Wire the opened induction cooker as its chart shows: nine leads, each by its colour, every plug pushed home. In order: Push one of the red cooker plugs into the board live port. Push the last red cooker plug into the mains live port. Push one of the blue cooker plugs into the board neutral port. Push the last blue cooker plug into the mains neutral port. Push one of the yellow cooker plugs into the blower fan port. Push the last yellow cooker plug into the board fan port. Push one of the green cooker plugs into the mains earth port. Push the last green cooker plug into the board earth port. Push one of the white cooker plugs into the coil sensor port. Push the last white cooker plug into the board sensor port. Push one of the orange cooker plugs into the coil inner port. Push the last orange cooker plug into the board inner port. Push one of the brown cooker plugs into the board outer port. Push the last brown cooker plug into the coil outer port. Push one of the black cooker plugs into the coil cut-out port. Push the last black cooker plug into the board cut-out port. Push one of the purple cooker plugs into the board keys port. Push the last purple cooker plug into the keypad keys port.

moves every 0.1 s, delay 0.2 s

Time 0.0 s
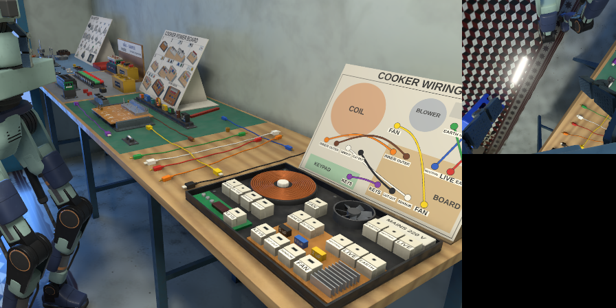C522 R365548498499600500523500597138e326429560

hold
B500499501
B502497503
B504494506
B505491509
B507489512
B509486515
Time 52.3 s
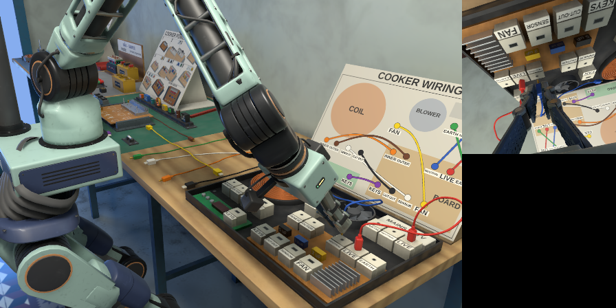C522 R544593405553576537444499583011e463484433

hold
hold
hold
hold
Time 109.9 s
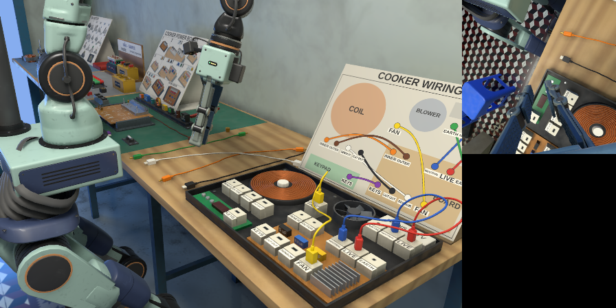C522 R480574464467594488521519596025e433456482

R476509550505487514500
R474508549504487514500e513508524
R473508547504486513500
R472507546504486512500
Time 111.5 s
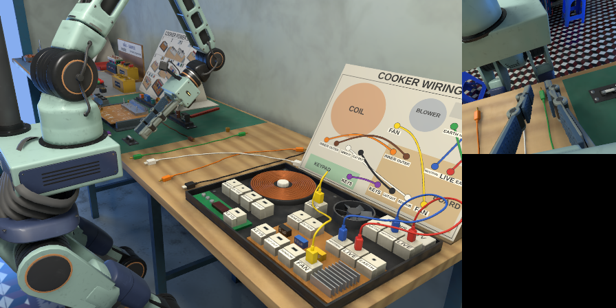C522 R438594525435564458447501584025e448476521

hold
hold
R498506498
R496512495500499500500
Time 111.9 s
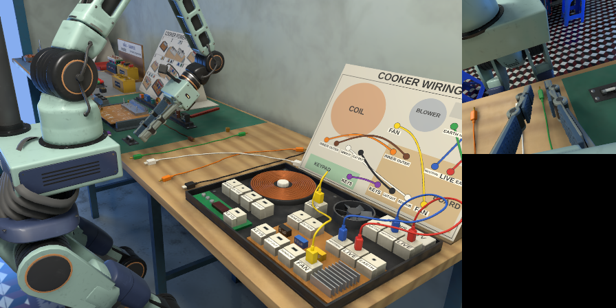C522 R438595525435564459447501585025e448476521

R496517494
R497519496500499499500
R497518497
R498515498500499500500
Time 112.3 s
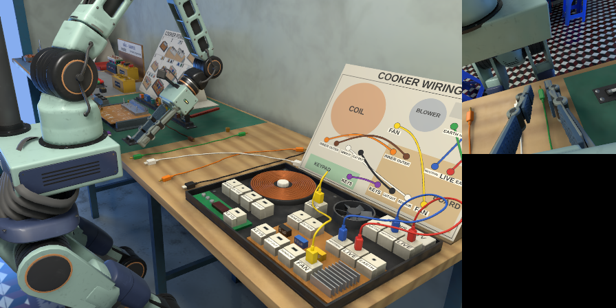C522 R436600523435564458446501584025e450479523

R500511499
R501507500
R500504500
hold
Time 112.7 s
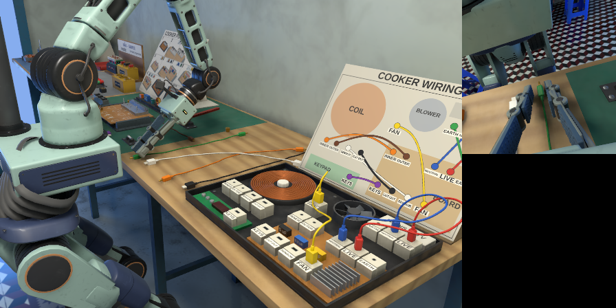C522 R436606523436564457445501584025e452483526

hold
hold
R500500500500500499475
hold
R500499500500500500500
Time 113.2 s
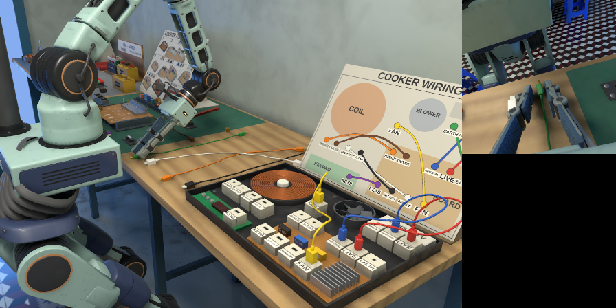C522 R436607523436564457445501584025e452483526

hold
R500500500
hold
R501495498
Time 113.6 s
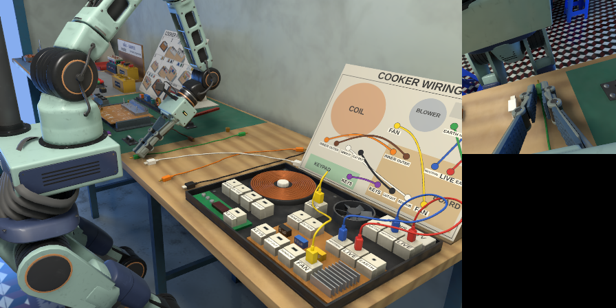C522 R436606523436564457445501584011e452483526

R503486495500500499500
R508475493501501498500
R513466494502501497500
R520460495503501496500
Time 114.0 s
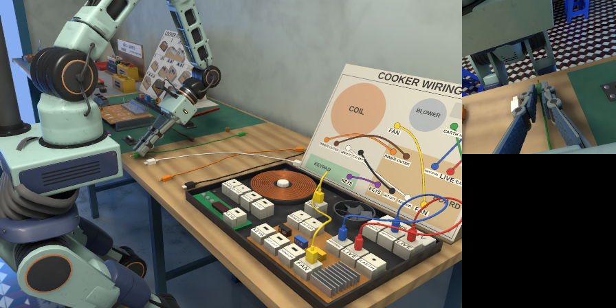C522 R437603522437565458445501584011e449478522

R525456496503501495500
R529454497503502494500
R531454499504502494500
R531454500504502494500
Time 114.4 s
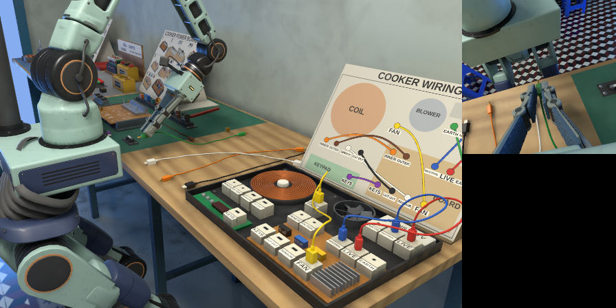C522 R446585520441572463447501585011e441466508

R532455500503502493500
R533455501503502492500
R533455503504501492500
R533455505505501491500
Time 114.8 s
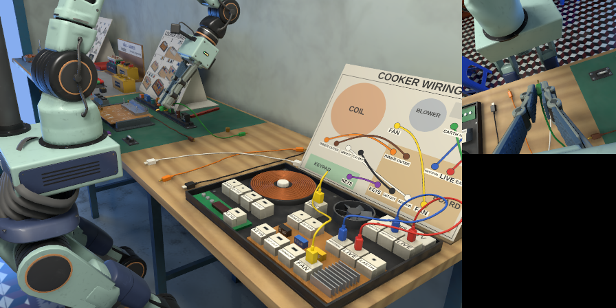C522 R460565520448580470450501587011e435460498

R533455508505502490500
R532456512505501488500
R531458518505500486500
R525465526506500484500
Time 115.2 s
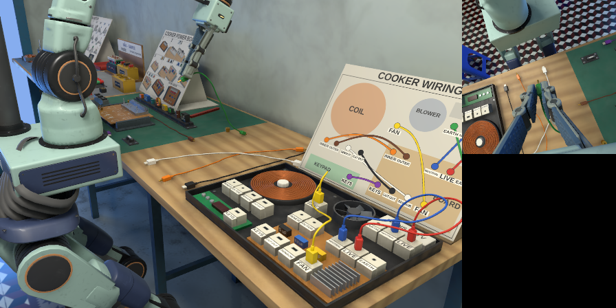C522 R474545523460589478453501588011e430457492

R518474533507499483500
R512481529507497482500
R509482515507495483500
R507482492506494488500
